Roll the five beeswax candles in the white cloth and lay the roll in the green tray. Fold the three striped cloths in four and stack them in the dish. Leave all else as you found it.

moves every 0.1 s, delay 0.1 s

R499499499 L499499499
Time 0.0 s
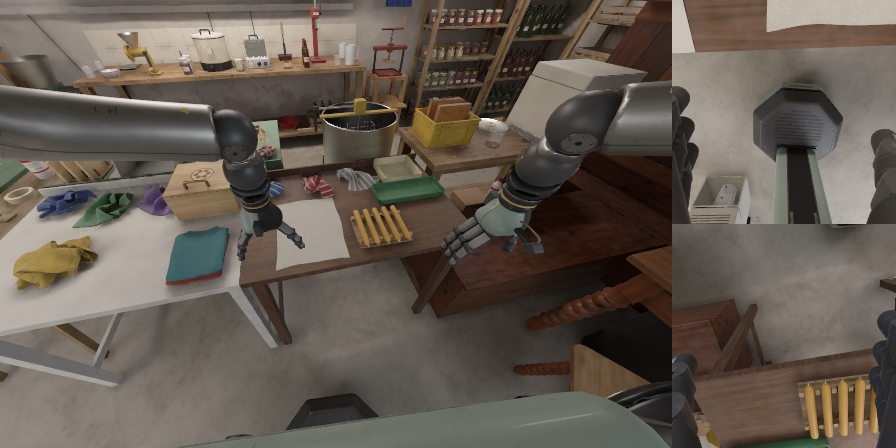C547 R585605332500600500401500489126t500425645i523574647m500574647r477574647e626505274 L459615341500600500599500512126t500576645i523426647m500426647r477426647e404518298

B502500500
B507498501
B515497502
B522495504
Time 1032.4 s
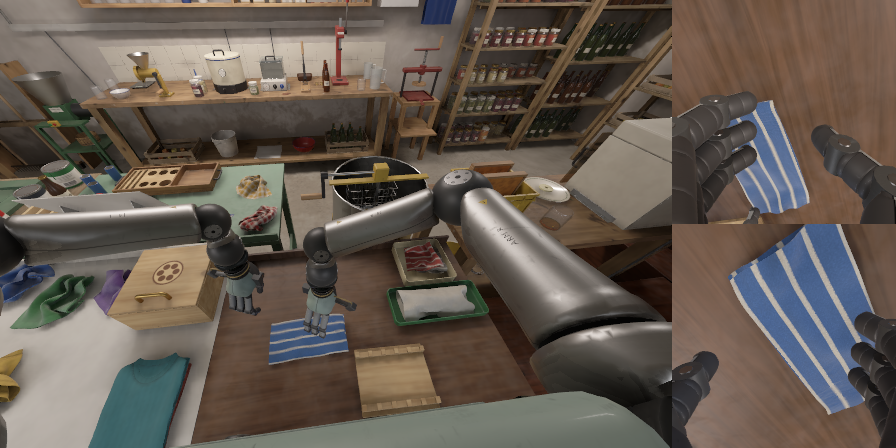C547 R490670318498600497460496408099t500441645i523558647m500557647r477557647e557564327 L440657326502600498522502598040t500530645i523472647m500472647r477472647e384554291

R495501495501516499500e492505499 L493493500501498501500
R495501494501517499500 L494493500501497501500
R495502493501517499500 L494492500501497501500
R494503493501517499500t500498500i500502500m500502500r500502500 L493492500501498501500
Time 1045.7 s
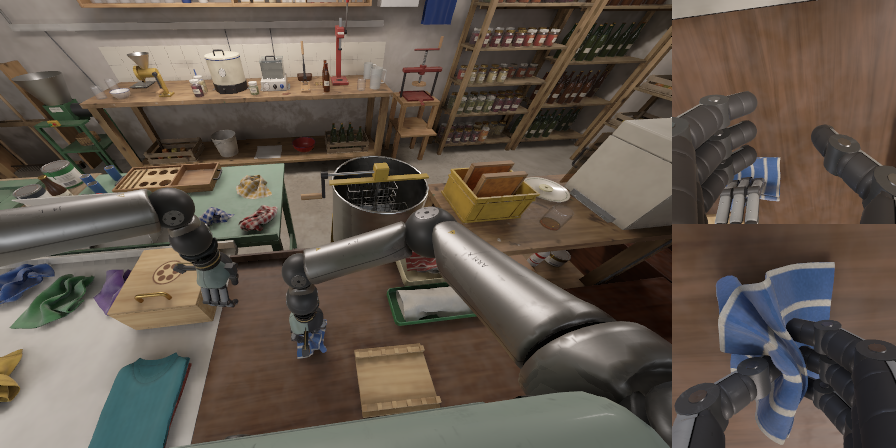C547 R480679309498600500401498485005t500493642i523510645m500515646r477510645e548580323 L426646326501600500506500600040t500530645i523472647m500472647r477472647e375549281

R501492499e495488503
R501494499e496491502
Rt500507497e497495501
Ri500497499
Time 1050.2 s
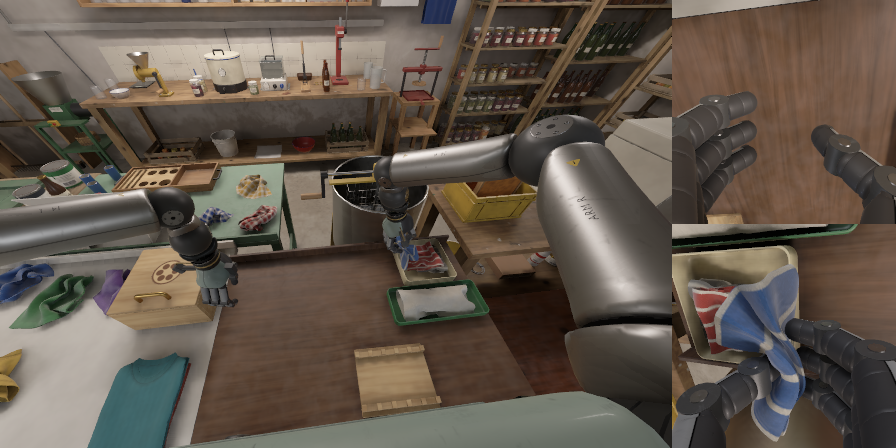C547 R558648371530595504406530487005t500493642i523510645m500515647r477509645e582540325 L426646326500600500506500600040t500530645i523472647m500472647r477472647e375549281

R531499510501501495500
R531499509501501495500
R531499509501500495500
R532499509501500495500
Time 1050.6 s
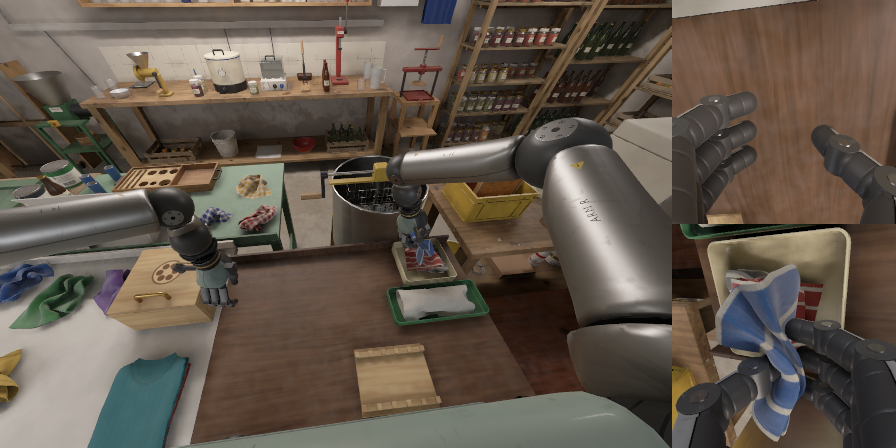C547 R572648376537593504408537489005t500493643i523510645m500515647r477509645e584541324 L426646326500600500506500600040t500530645i523472647m500472647r477472647e375549281

R531500509501500495500e499504501
R531502508501500494500e496505502
R530504508501500493500
R527507506501500493500
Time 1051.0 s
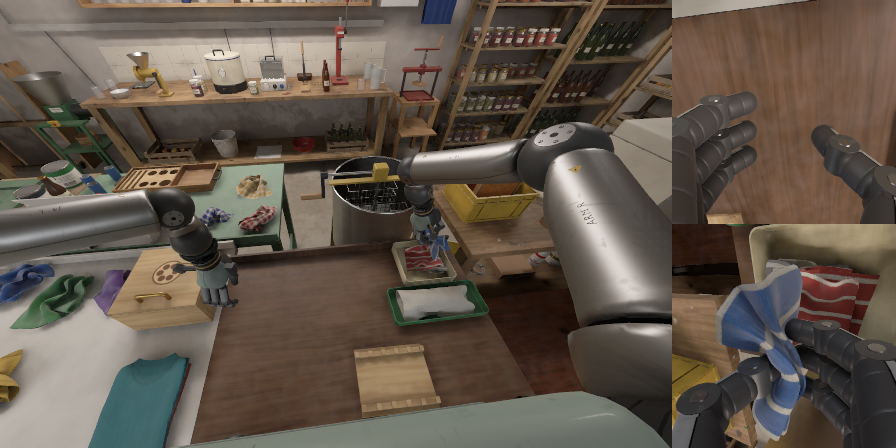C547 R586650381544589505411545489005t500493643i523510645m500515647r477509645e584544325 L426647326500600500506500600040t500530645i523472647m500472647r477472647e374549281

R522508505501500494500e497518502
R516508502501500495500e497519502
R512505501501500496500e499516501
R506501500e497510500
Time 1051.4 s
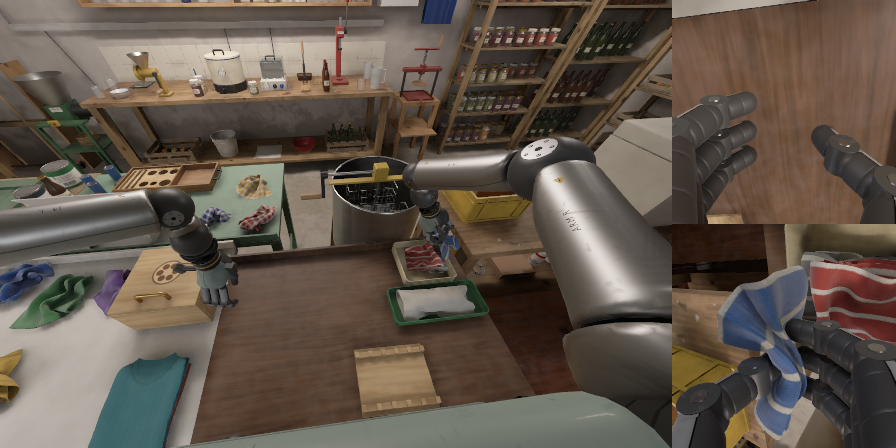C547 R595654383552585506415552490005t500493643i523510645m500515647r477509645e584550325 L426647326500600500506500600040t500530645i523472647m500472647r477472647e374549281

Re497504501
hold
hold
hold
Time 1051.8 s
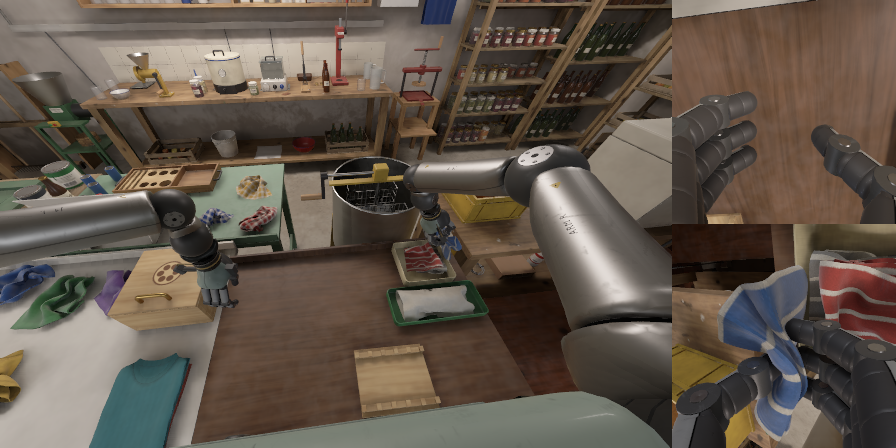C547 R596655383553585506416553490005t500493643i523510645m500515647r477509645e584551325 L426647326500600500506500600040t500530645i523472647m500472647r477472647e375549281

hold
hold
hold
R499499498
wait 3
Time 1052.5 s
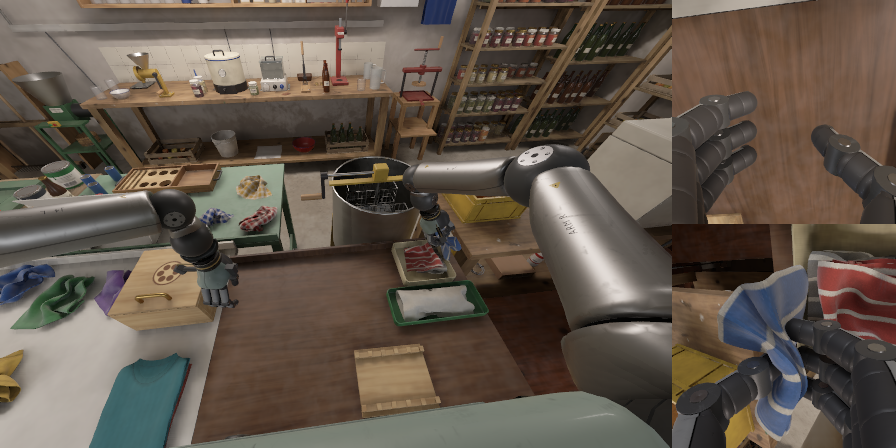C547 R596655383553585506416553490005t500493643i523510645m500515647r477509645e584551325 L426647326500600500506500600040t500530645i523472647m500472647r477472647e375549281

hold
hold
hold
hold
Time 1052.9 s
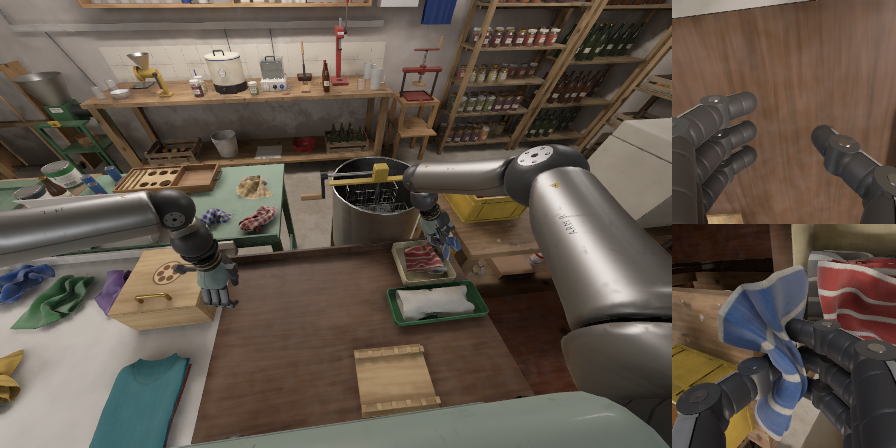C547 R595655383553585506416553490005t500493643i523510645m500515647r477509645e584551325 L426647326500600500506500600040t500530645i523472647m500472647r477472647e375549281

R500501499500500499500
R500502499
R500504498500500498500
R501506498500500498500
R500508499500500497500
